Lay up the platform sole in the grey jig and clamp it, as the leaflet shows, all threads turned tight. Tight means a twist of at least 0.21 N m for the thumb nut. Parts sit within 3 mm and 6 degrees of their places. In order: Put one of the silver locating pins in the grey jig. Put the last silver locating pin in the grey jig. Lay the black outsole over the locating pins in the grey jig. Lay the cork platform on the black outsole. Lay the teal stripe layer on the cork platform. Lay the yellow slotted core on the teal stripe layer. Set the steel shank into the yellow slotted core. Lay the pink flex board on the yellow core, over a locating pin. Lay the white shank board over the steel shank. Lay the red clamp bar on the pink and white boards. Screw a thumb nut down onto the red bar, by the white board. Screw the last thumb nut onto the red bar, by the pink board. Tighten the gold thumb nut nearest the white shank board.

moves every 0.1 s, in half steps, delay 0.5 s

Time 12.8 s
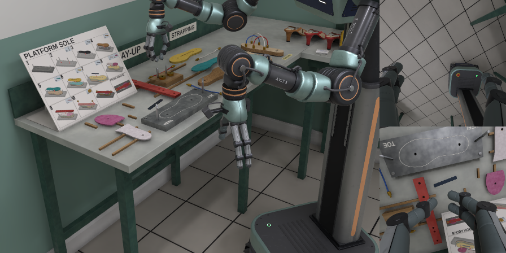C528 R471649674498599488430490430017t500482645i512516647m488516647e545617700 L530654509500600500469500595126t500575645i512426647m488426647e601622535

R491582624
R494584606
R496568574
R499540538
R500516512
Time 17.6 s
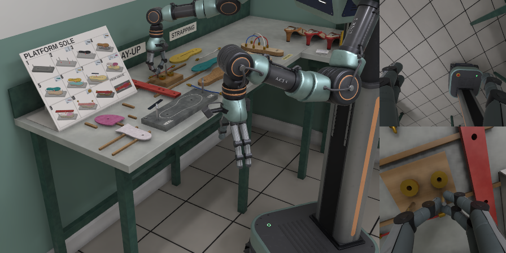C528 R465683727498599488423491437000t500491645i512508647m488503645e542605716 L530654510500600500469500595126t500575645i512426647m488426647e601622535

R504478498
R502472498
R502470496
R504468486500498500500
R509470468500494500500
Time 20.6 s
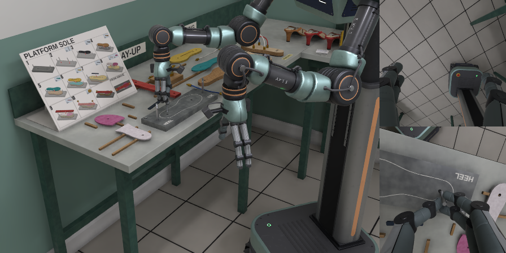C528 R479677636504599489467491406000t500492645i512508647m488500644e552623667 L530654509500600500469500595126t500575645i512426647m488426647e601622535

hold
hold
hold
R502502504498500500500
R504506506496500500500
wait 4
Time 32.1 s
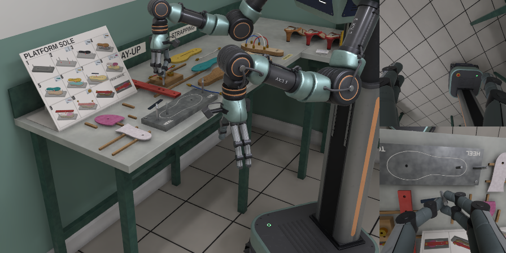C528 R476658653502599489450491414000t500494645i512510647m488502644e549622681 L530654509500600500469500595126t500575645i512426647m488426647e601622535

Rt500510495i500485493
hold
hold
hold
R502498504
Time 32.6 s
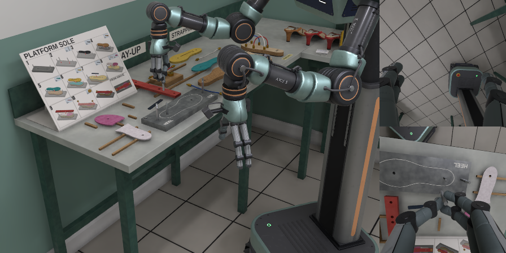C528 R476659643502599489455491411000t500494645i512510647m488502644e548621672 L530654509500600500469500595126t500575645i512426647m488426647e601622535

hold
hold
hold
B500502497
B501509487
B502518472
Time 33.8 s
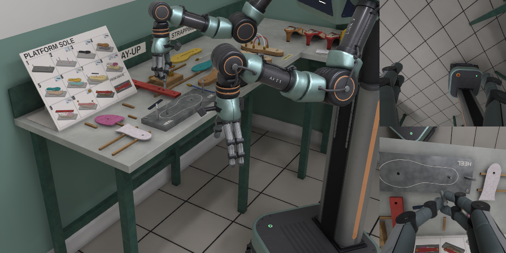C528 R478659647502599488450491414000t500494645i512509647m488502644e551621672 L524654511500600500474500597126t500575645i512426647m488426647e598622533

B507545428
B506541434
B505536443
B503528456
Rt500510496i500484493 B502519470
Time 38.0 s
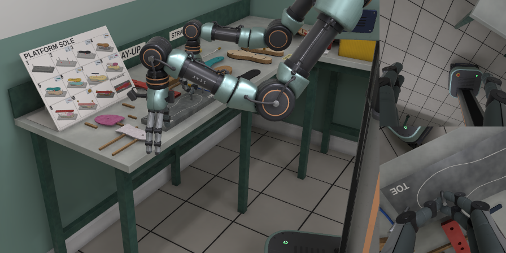C528 R502682669495599489417490445000t500493646i512509647m488502644e583624657 L482654528500600500520500598126t500575645i512426647m488426647e556622514

Rt500503499i500496499m500499500
R502500500t500499500i500501500m500501500
R502498500t500498500i500502500m500502500
R502494500t500497500i500503500m500504500
R502482500t500496499i500504499m500505500
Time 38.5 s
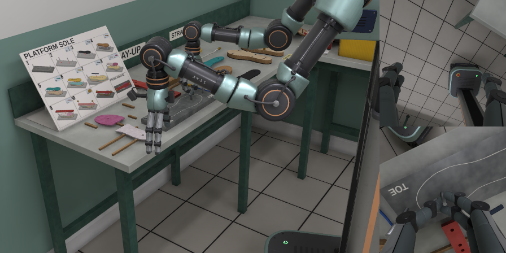C528 R502683669495599489417490445000t500493646i512509647m488502644e583624657 L482654528500600500520500598126t500575645i512426647m488426647e556622514

R504468500t500488499i500510499m500514501
R504444500t500481499i500517499m500522502
R506424504500502500500t500482500m500521502
R520436518500510500500t500489500
R539460539500520500500
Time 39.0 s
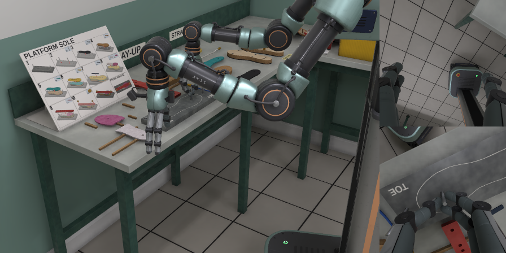C528 R502683669495599489417490445000t500490646i512512648m488504644e583624657 L482654528500600500520500598126t500575645i512426647m488426647e556622514

R566486568502536498500
R586494590502548498500
R596500600502554496500m500501500
R598500602502554496500
R596498602504554496500
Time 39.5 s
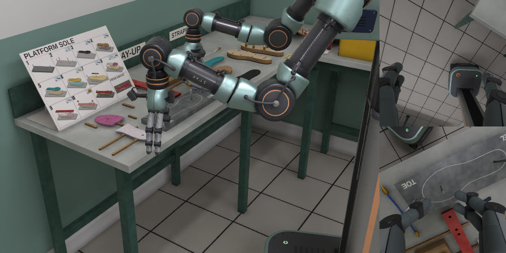C528 R503670670494599490415489448040t500470645i512528647m488527646e584624659 L482654527500600500520500598126t500575645i512426647m488426647e556622514

R596498600504556496500
R598498602502558496500
R598498602500556496500
R598498604502556496500
R598500602502556496500
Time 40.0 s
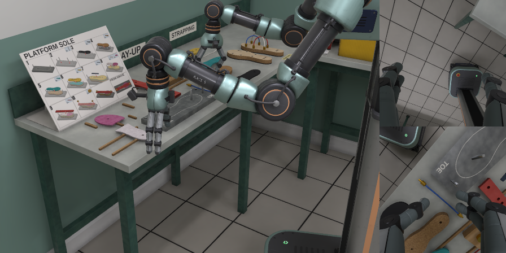C528 R524668692493600494401492485043t500469645i512530647m488529646e604626679 L482654528500600500520500598126t500575645i512426647m488426647e556622514

R592512596500552496500
R582522586500546496500
R557530557500532496500
R529530531500518498500
R512520510
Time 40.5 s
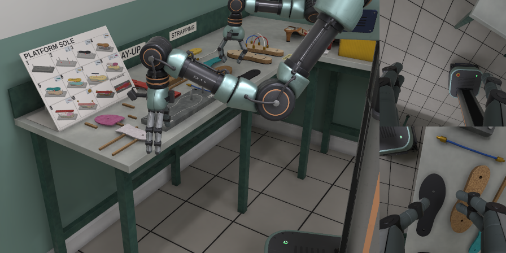C528 R548668719495600500406495534043t500469645i512530647m488530646e629609704 L482654528500600500520500598126t500575645i512426647m488426647e556622514

hold
hold
hold
hold
hold
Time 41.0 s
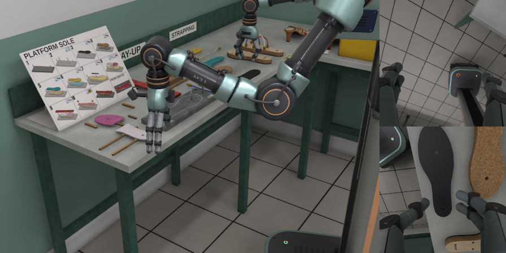C528 R565674738498600501423498564044t500469645i512530647m488530646e639594714 L482654528500600500520500598126t500575645i512426647m488426647e556622514

hold
R502496496
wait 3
R502514498
R500532498
R500552498500502500500
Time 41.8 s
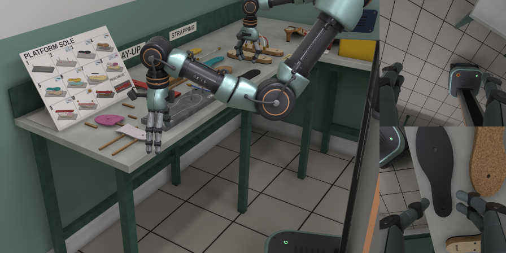C528 R565675738498600501423498564044t500469645i512530647m488530646e639594713 L482654528500600500520500598126t500575645i512426647m488426647e556622514

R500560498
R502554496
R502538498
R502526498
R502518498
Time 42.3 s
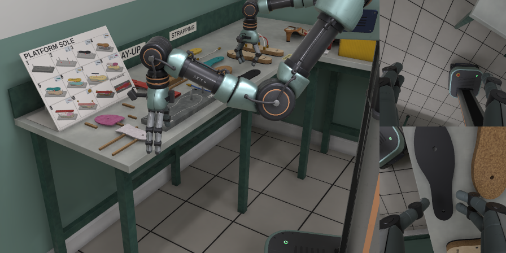C528 R565680738498600501423498564044t500469645i512530647m488530646e638597711 L482654528500600500520500598126t500575645i512426647m488426647e556622514

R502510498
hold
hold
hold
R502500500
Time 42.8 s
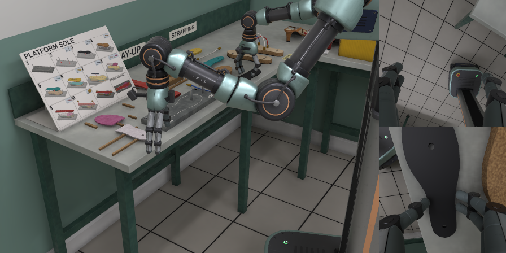C528 R565691738498600501424498564044t500469645i512530647m488530646e635608705 L482654528500600500520500598126t500575645i512426647m488426647e556622514

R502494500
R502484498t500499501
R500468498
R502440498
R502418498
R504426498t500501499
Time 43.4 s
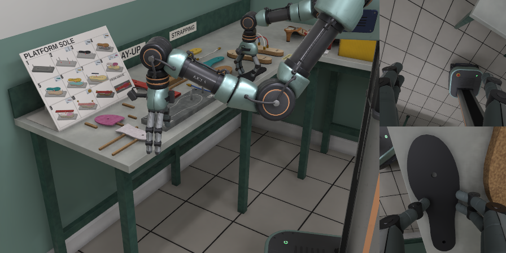C528 R565692738499600501424498564043t500469645i512530647m488530646e634609704 L482654528500600500520500598126t500575645i512426647m488426647e556622514

R504454496
R502478496
hold
R500496500500498500500
R502498500
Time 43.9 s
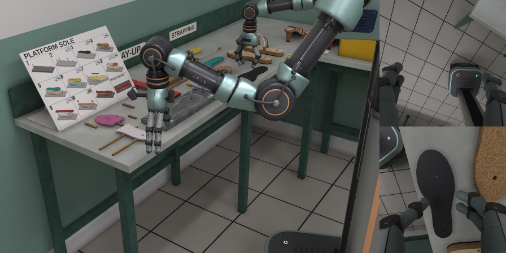C528 R565679738498600502424498564044t500468646i512530647m488530646e638600710 L482654528500600500520500598126t500575645i512426647m488426647e556622514

R502498498
hold
hold
R498488506
R496478516500502502500
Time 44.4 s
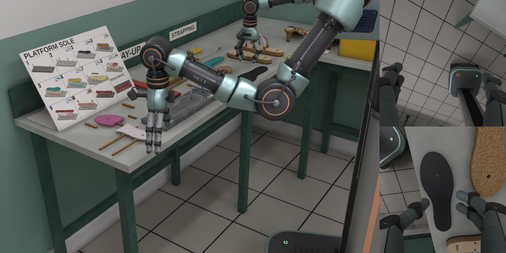C528 R565675738498600501423498564043t500469645i512530647m488530646e639594713 L482654528500600500520500598126t500575645i512426647m488426647e556622514

R487462534
R483456546500504500500
R485464540
R491480524
R498492510500500500500
hold
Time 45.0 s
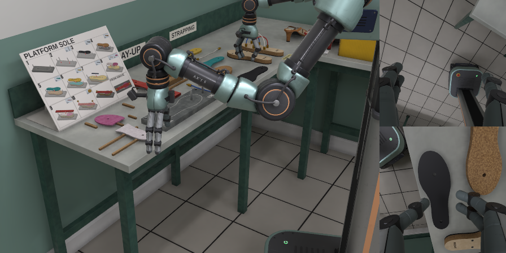C528 R564672740498600501424497564043t500469645i512530647m488530646e638593714 L482654528500600500520500598126t500575645i512426647m488426647e556622514

hold
hold
B499500500
B491497500
B477494500
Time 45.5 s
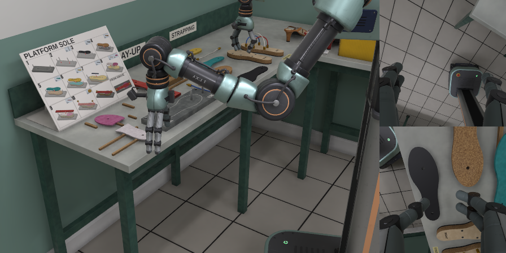C528 R561667748498600501425498566043t500469645i512530647m488530646e634592715 L482654528500600500520500598126t500575645i512426647m488426647e556622514

B466491501
B466491501
B476494500
hold
hold
hold
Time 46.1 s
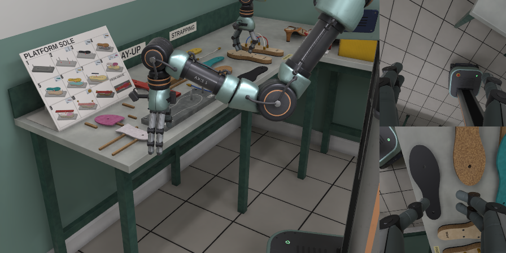C528 R563667748499600501424498566043t500469645i512530647m488530646e638592715 L485655528501600500520500598126t500575645i512426647m488426647e560622515

hold
hold
hold
hold
hold
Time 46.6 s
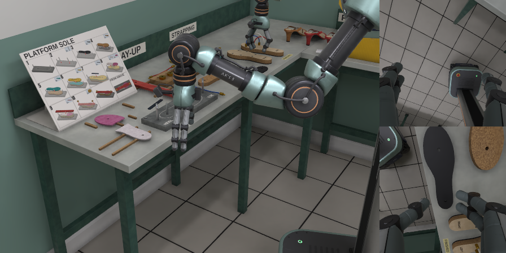C528 R576666748497600501425497566043t500469645i512530647m488530646e648593716 L498653529499600500520500598126t500575645i512426647m488426647e570622515

hold
hold
R502520498
R504544498
R502572498
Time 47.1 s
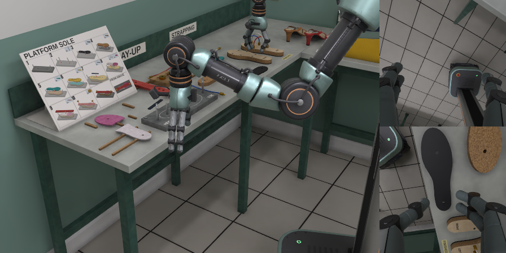C528 R575666748498600501424498565043t500469645i512530647m488530646e648592716 L497654528500600500520500598126t500575645i512426647m488426647e570622515

R498586500
R498586498
R498566496
R502546496502502500500
R504528498
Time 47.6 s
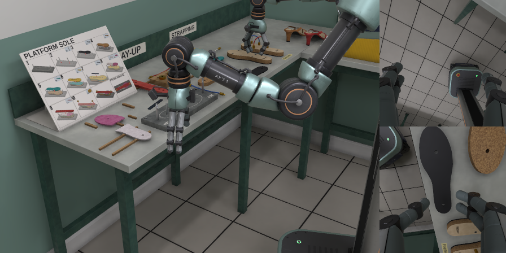C528 R574671748498600501424498566043t500469645i512530647m488530646e646596714 L496654528500600500520500598126t500575645i512426647m488426647e570622515

R502512500502500500500
hold
hold
hold
Rt500504500i500495500m500495500
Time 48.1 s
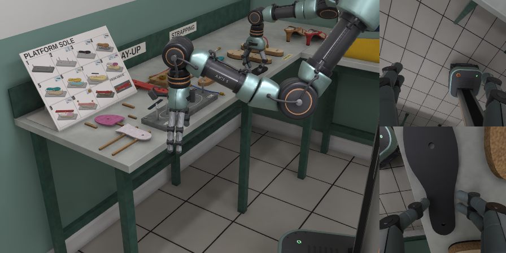C528 R574690748498600500425498566043t500469645i512530647m488530646e639609705 L496654528500600500520500598126t500575645i512426647m488426647e570622515

R500498496
Rt500504500i500495500
Rt500504500i500495500m500496500
Rt500504500i500495500m500496500
Rt500504500i500500499m500496500
R502500498t500503499i500497499m500498499
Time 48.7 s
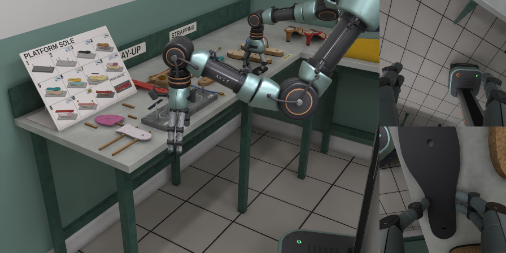C528 R574692748498600501425498566042t500469645i512529647m488529646e638610704 L496654528500600500520500598126t500575645i512426647m488426647e570622515

Rt500510497i500492497m500493498
Rt500516494i500486496m500488496
Rt500518494i500485496m500487496
R502498498
R502488498
R500470498
R496438494500492500500
R490410486500482500500
R477396467500456500500
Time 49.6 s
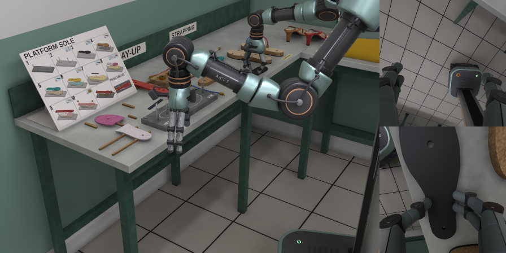C528 R574692748498600501425498566035t500473645i512525647m488524647e638610704 L496654528500600500520500598126t500575645i512426647m488426647e570622515

R461402449500432500500
R450428435500414500500
R444456431500404500500
R442480427498400500500
R442492429498400500500
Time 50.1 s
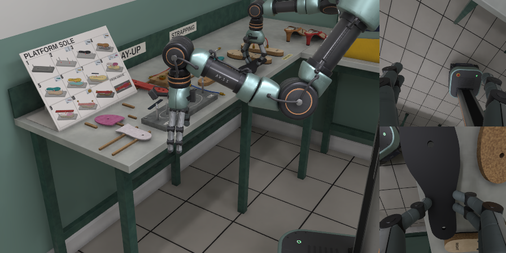C528 R572679746498600501419498559035t500473645i512525647m488524647e642605708 L496654528500600500520500598126t500575645i512426647m488426647e570622515

R442498427500398500500
R442498427500400500500
R442498427500400500500
R442496427500400500500
R444498429500400500500
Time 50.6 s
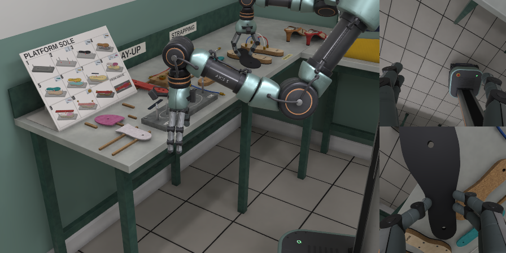C528 R559666730498600499402498483035t500473645i512525647m488524647e638607707 L496654528500600500520500598126t500575645i512426647m488426647e570622515

R444498429500400500500
R442498427500398500500
R442496429500400500500
R446496433500406500500
R453496441500418502500
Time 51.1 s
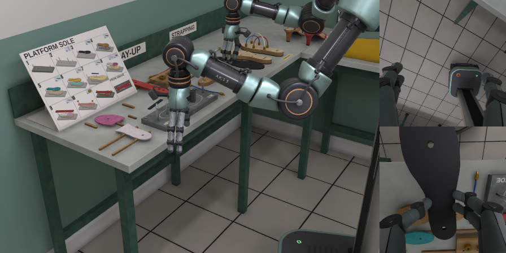C528 R543666711499600498451498413035t500473645i512525647m488524647e621619692 L496654528500600500520500598126t500575645i512426647m488426647e570622515

R469498459500444502500
R484498480500468500500
R496498494500486500500
hold
hold
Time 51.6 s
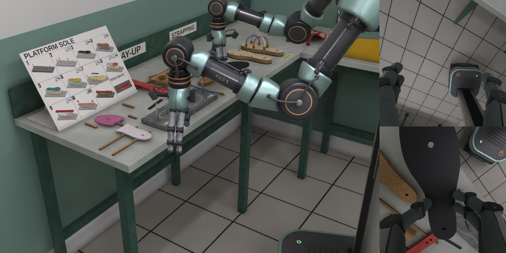C528 R529666693501600498535498406035t500473645i512525647m488524647e605623675 L496654528500600500520500598126t500575645i512426647m488426647e570622515

hold
hold
hold
R504498500
hold
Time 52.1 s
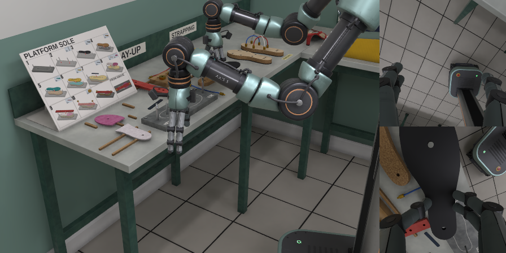C528 R525666689501600498554498416035t500473645i512525647m488524647e600623670 L496654528500600500520500598126t500575645i512426647m488426647e570622515

hold
R502498500
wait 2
B500497504
B501490517
B503480535
B505471551
B506464562
B507461567
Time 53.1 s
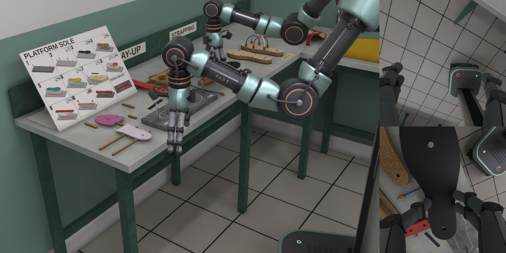C528 R525666689501600498554498416035t500473645i512525647m488524647e600623670 L496654528500600500520500598126t500575645i512426647m488426647e570622515

B507462566
B506467559
B504475545
B503485529
hold
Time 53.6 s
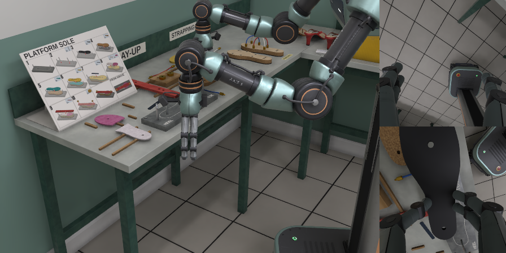C528 R513666683501600498564498423035t500473645i512525647m488524647e590623675 L505654520500600500507500600126t500575645i512426647m488426647e580622517

hold
hold
hold
hold
hold
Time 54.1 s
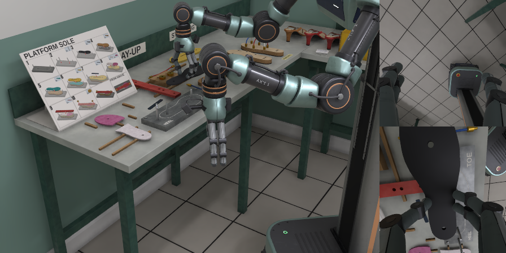C528 R496666674502600498577497437035t500473645i512525647m488524647e573623679 L519654512500600500488500599126t500575645i512426647m488426647e593622522

R500498494
R496496480
R491496452
R486496426
R482498408502502498500
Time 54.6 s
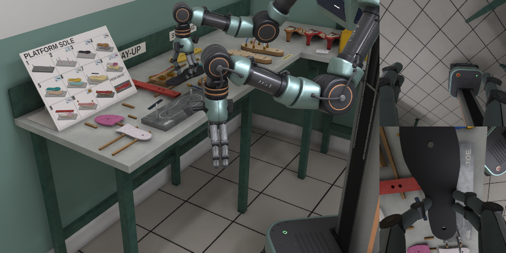C528 R496666673502600499577498437035t500473645i512525647m488524647e573623679 L519654511500600500488500599126t500575645i512426647m488426647e593622522

R480502404
R486518428
R491534456
R498538482
R500528496
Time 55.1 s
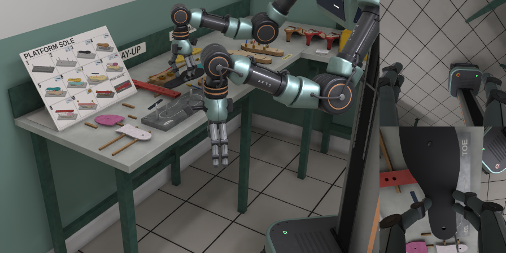C528 R494666665502600498577498437035t500473645i512525647m488524647e571622672 L519654511500600500488500599126t500575645i512426647m488426647e593622522

hold
hold
R502498500
hold
R504498502
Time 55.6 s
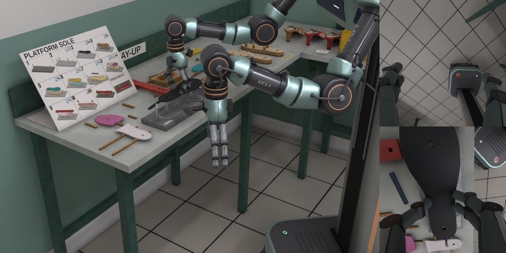C528 R490672648503600500577497436035t500473645i512525647m488524647e568620659 L519654511500600500488500599126t500575645i512426647m488426647e593622522

R504500502
R506502502
R504504500
R504506500
R502508500
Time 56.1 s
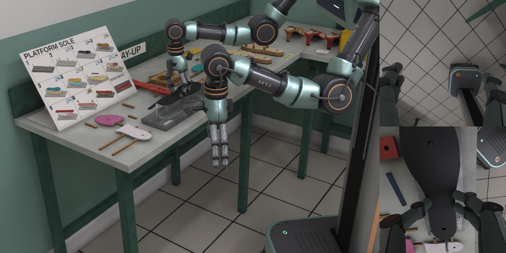C528 R490674648503600499577497436035t500473645i512525647m488524647e568620659 L519654511500600500488500599126t500575645i512426647m488426647e593622522

R502508500
hold
hold
hold
hold
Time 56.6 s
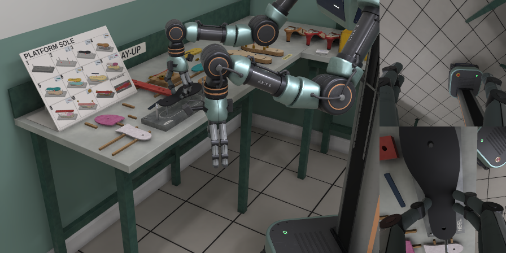C528 R491676648503600499577497436035t500473645i512525647m488524647e569620659 L519654511500600500488500599126t500575645i512426647m488426647e593622522

R504510502
R504524502
R502536502
R500538502
R502534502
R502522502
R502508500
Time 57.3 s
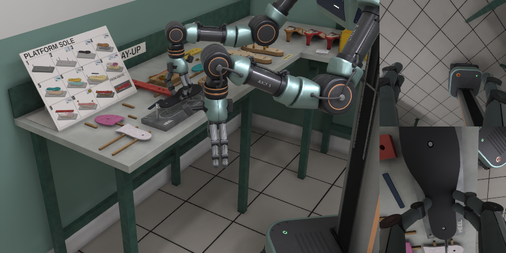C528 R491677648503600499577498436035t500473645i512525647m488524647e569620659 L519654511500600500488500599126t500575645i512426647m488426647e593622522

hold
R502498500
hold
hold
Rt500513496i500490497m500491497
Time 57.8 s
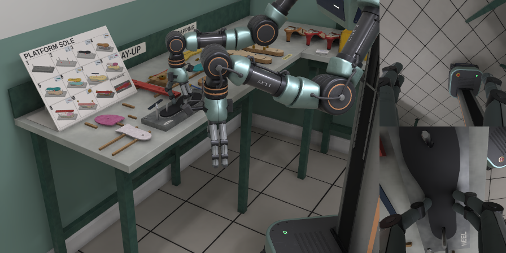C528 R491686648503600499577497436035t500473645i512525647m488524647e568620659 L519654511500600500488500599126t500575645i512426647m488426647e593622522

R502496502t500503499i500499499m500500499
Rt500496500i500505500m500505500
Rt500495500i500506499m500506500
Ri500506500m500506501
Ri500503500m500503500
hold
R502496500
R502484500
R504468502
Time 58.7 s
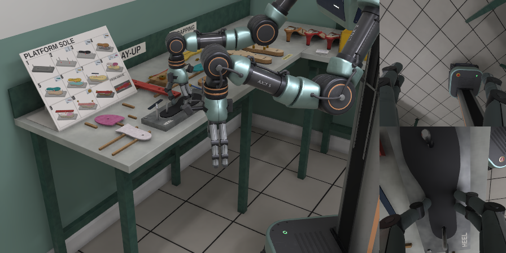C528 R491687648503600499577497436040t500471645i512528647m488528646e568620659 L519654511500600500488500599126t500575645i512426647m488426647e593622522

R508438510
R515416526
R529418561
R544442593
R555468619
